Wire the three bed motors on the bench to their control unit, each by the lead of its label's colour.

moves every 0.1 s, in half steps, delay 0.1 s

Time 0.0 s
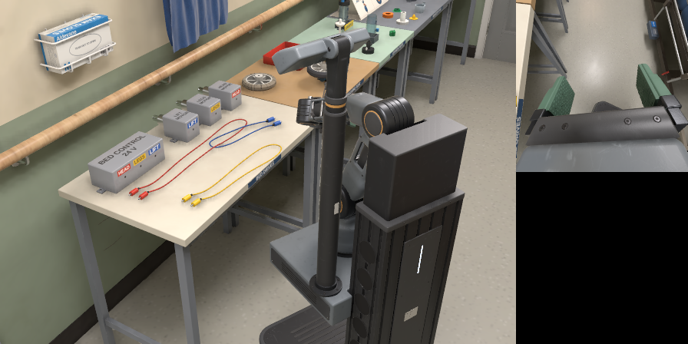C534 R560727658556553564583469453094e573672558

hold
B500500497
B500500489
B500500478
B500500467
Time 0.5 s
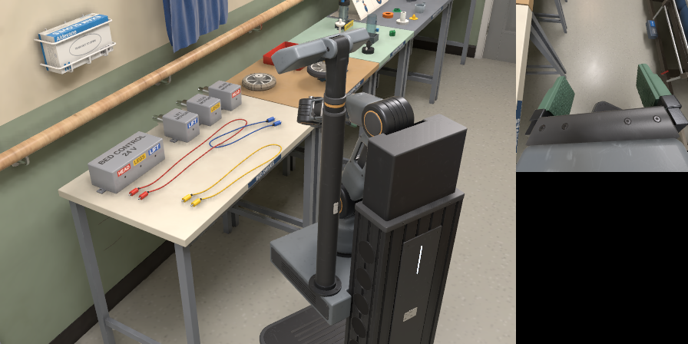C534 R562727658557553563582469452094e573672558

R502500500 B500500457
B500500448
B500500441
B500500435
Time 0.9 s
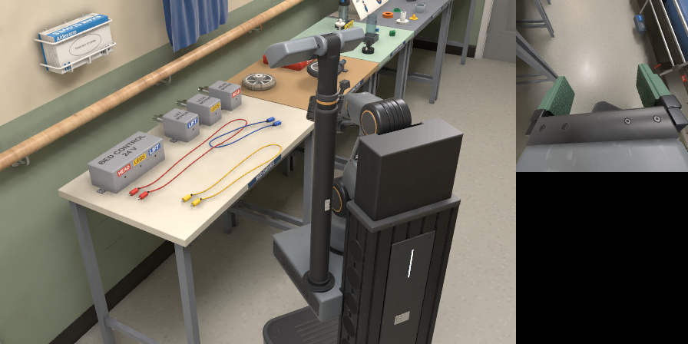C534 R574727658565553555575469441094e572672557

B500500429
B500500425
B500500422
B500500421
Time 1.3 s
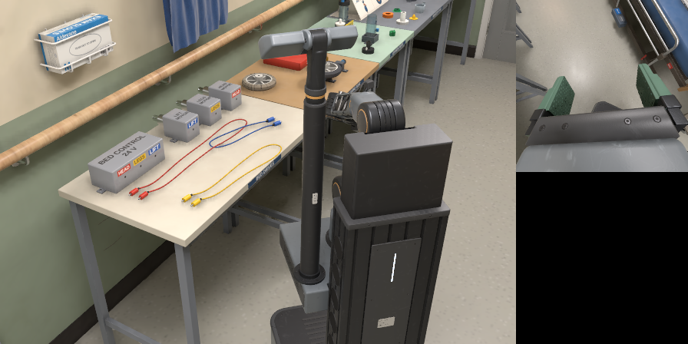C534 R593727654575553539560469426094e569672556

B500500422
B500500424
B500500428
B500500433
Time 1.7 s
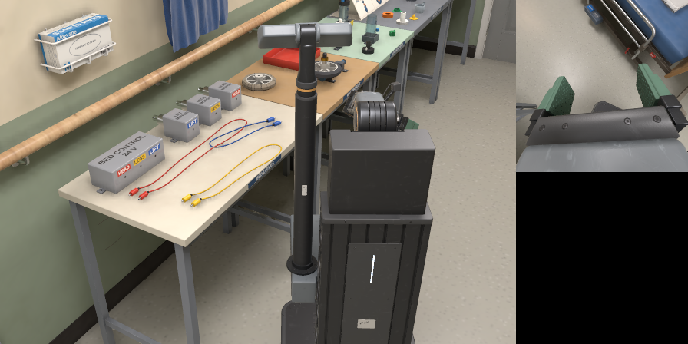C534 R612727645582553520541469414094e565672556

B500500440
B500500447
B500500456
B500500465
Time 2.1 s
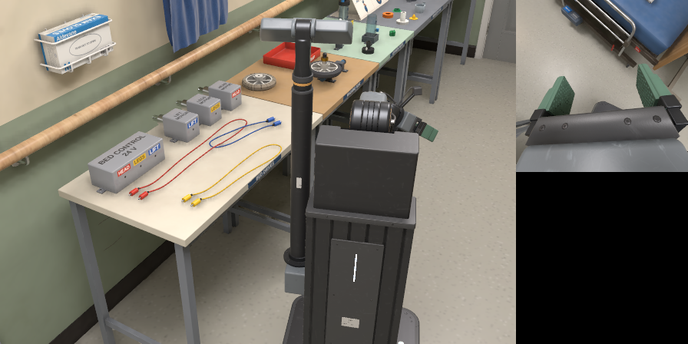C534 R625727636585553505525469408094e563672556

B500500476
B500500486
R498500502 B503500496
B514500500
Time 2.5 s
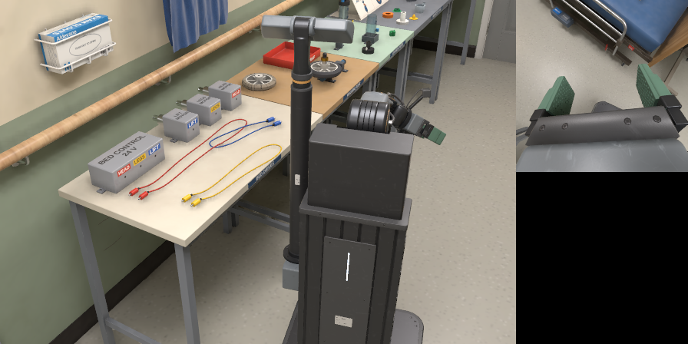C534 R629727632585553500519469407094e561672556

B529500501
B541500500
B545500500
B539500500
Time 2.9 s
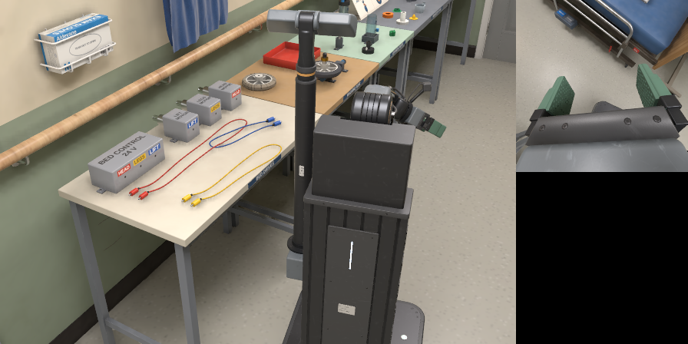C534 R633727645585553500519469407094e565672567

B526500500
B510500501
B502500505
B501500513
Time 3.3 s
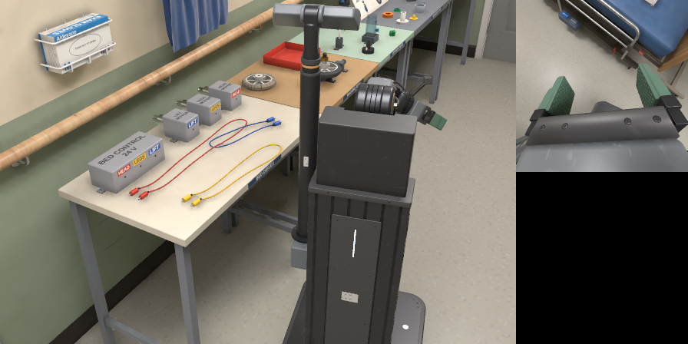C534 R636727654585553500519469407094e569672579

B504500521
B507500529
B508500536
B510500543
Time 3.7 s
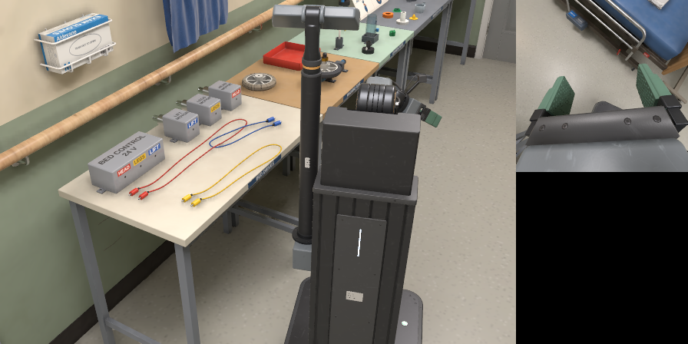C534 R632727660585553506525469408094e570672580

B511501549
R500500502 B513501555
B514501560
B515501565
